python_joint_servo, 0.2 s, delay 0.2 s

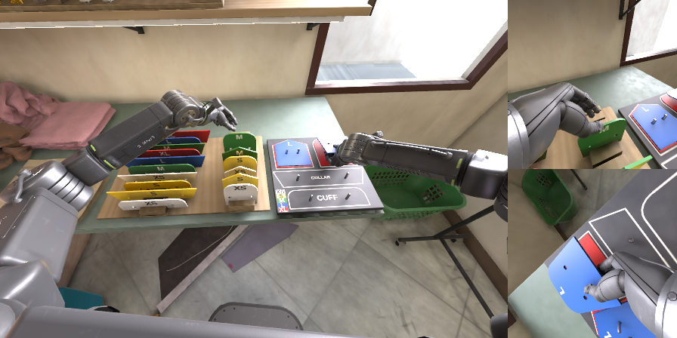R joints 83 44 -110 89 44 -47 -129, 658 -248 75, 94 17 -29, -23 -30 -92, 0, tips 13 36 103, 17 48 105, 2 43 105, -11 41 102, -23 43 92. L joints 61 41 -61 91 -124 50 -113, 638 112 168, 8 -59 -80, -99 -13 0, 14, tips 13 -26 105, 20 -52 106, 6 -52 105, -8 -34 56, -18 -33 50. Torso joints 719. Base. Head 4 51. Camera 131 5 583, 62 5 -78, 8 -100 0
right.servo_j([1.453, 0.776, -1.922, 1.549, 0.772, -0.814, -2.250])
right.gripper.move(0.000)
right.move_thumb(0.013, 0.036, 0.103)
right.move_index(0.017, 0.048, 0.105)
right.move_middle(0.002, 0.043, 0.105)
right.move_ring(-0.011, 0.041, 0.102)
right.move_little(-0.023, 0.043, 0.092)
left.servo_j([1.067, 0.717, -1.071, 1.596, -2.162, 0.867, -1.975])
left.gripper.move(0.014)
left.move_thumb(0.013, -0.026, 0.105)
left.move_index(0.020, -0.052, 0.106)
left.move_middle(0.006, -0.052, 0.105)
left.move_ring(-0.008, -0.034, 0.056)
left.move_little(-0.018, -0.033, 0.050)
torso.move(0.719)
base.move(0.000, 0.000, 0.000)
head.move(0.076, 0.890)

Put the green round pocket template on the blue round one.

right.servo_j([1.444, 0.774, -1.924, 1.543, 0.764, -0.810, -2.244])
right.move_thumb(0.011, 0.066, 0.085)
right.move_index(0.016, 0.026, 0.094)
right.move_middle(0.005, 0.031, 0.097)
right.move_ring(-0.010, 0.041, 0.102)
left.move_ring(-0.008, -0.034, 0.055)
left.move_little(-0.018, -0.033, 0.049)
head.move(0.078, 0.890)
